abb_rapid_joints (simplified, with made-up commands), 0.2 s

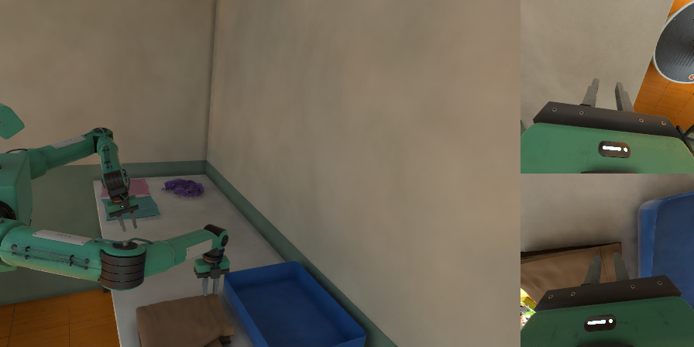R joints 92 38 -103 77 -85 79 -53, 699 -276 77, -1 0 -100, 100 1 -1, 24. L joints 101 38 -102 128 79 -81 0, 478 115 149, 25 0 -97, -97 2 -25, 32. Torso joints 594. Base. Camera 330 -1304 889, 42 85 -32, 91 -41 11
T_ROB_R: MoveAbsJ [92.0,38.3,-103.3,76.6,-85.4,78.6,-53.1], v10, fine, tool0;
T_ROB_R: g_MoveTo 24.3;
T_ROB_L: MoveAbsJ [100.7,37.8,-101.8,127.8,78.6,-80.7,0.2], v10, fine, tool0;
T_ROB_L: g_MoveTo 31.8;
Set_torso [593.9];
Set_base [0.0,0.0,0.0];

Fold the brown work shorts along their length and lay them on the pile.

T_ROB_R: MoveAbsJ [90.8,37.9,-104.8,76.2,-85.9,76.1,-53.0], v150, fine, tool0;
T_ROB_L: MoveAbsJ [100.8,37.9,-101.8,127.8,78.7,-80.7,0.2], v10, fine, tool0;
Set_torso [592.7];
Set_base [0.0,-0.1,0.0];
